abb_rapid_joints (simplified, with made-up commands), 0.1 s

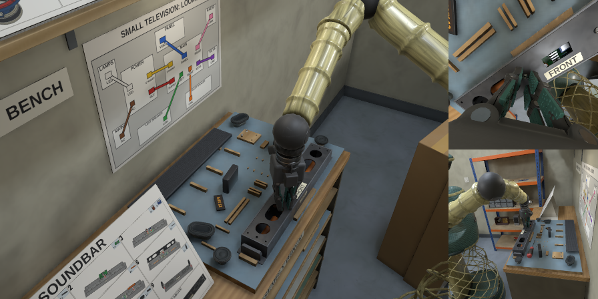R joints 121 35 56 119 106 66 146, 622 -80 88, 0 0 -100, -95 -30 0, 15. Torso joints 570. Base. Camera 631 727 897, 15 -77 -62, -98 -18 -1
MoveAbsJ [120.8,34.6,56.1,119.0,106.3,65.9,145.8], v10, fine, tool0;
g_MoveTo 14.9;
Set_torso [569.7];
Set_base [0.0,0.0,0.0];

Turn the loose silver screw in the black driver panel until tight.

MoveAbsJ [118.7,36.2,58.8,119.9,104.5,68.1,120.0], v150, fine, tool0;
Set_base [0.1,0.0,0.0];
